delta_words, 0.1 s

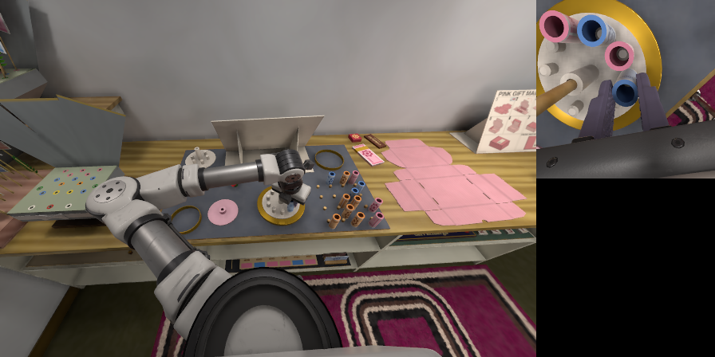R 82 519 363, 14 96 22, 84 0 -54, 23. Base. Head -3 48. Camera 616, 0 74 67, 100 0 0

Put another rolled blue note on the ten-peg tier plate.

R down 6 open 15 B500500500
